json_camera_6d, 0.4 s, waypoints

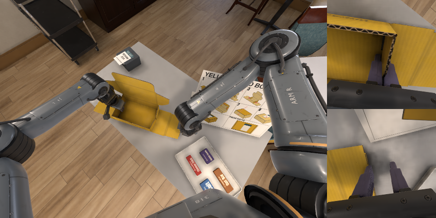R 127 105 693, 9 19 98, 95 29 -15, 36. L -257 -4 743, 2 30 95, -93 -34 12, 7. Base. Head -20 69. Camera 1507, 0 -36 -93
{"right": {"position": [0.127, 0.105, 0.693], "rotation": [0.309, -0.938, 0.158, 0.947, 0.288, -0.145], "gripper": 0.036}, "left": {"position": [-0.257, -0.004, 0.743], "rotation": [-0.360, 0.890, -0.279, -0.933, -0.338, 0.124], "gripper": 0.007}, "base": [0.000, 0.000, 0.000], "head": [-0.356, 1.201]}

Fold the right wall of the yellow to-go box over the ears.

{"right": {"position": [0.102, 0.086, 0.662], "rotation": [0.341, -0.927, 0.159, 0.939, 0.342, -0.018], "gripper": 0.040}, "left": {"position": [-0.252, 0.004, 0.751], "rotation": [-0.361, 0.891, -0.276, -0.932, -0.336, 0.133], "gripper": 0.000}, "base": [0.000, 0.000, 0.000], "head": [-0.356, 1.190]}
